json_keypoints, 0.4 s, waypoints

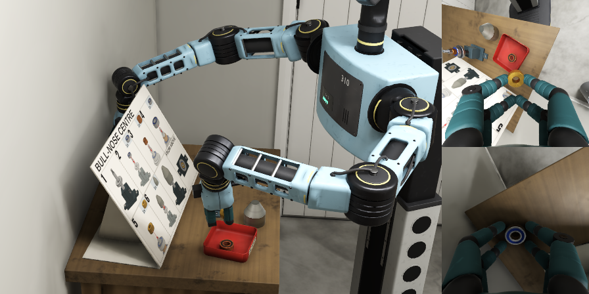R 544 -438 15, 0 0 -100, -66 75 0, 31, tips 19 -24 131, 19 24 131, -19 23 131, -19 -23 131. L 472 142 171, -16 -37 -91, 9 92 -39, 19, tips 19 18 131, 19 -17 131, -19 -5 126, -19 6 127. Base. Camera 895 1344 1108, -29 -81 -52, -95 33 2
{"right": {"points": [543.6, -437.6, 134.6, 560.2, -457.0, 14.6, 526.8, -418.6, 14.5], "thumb": [18.5, -23.5, 130.9], "index": [18.6, 23.6, 130.8], "middle": [-18.6, 23.4, 130.7], "ring": [-18.6, -23.0, 130.8]}, "left": {"points": [491.3, 186.2, 280.6, 473.8, 159.3, 163.4, 470.1, 124.0, 178.4], "thumb": [19.0, 18.0, 130.6], "index": [18.6, -16.8, 130.6], "middle": [-18.6, -4.9, 126.3], "ring": [-18.6, 6.3, 126.8]}, "base": [0.0, 0.0, 0.000]}

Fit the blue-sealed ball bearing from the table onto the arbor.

{"right": {"points": [543.7, -438.0, 132.6, 552.7, -448.3, 12.6, 534.3, -427.3, 12.7], "thumb": [18.5, -11.6, 130.9], "index": [18.6, 12.6, 130.8], "middle": [-18.6, 12.4, 130.7], "ring": [-18.6, -12.1, 130.8]}, "left": {"points": [491.8, 185.8, 280.7, 473.5, 152.2, 166.3, 471.2, 130.1, 175.7], "thumb": [19.1, 1.5, 124.0], "index": [18.6, 9.2, 118.6], "middle": [-18.6, 7.1, 120.3], "ring": [-18.6, -5.7, 120.8]}, "base": [-0.2, 0.1, 0.000]}
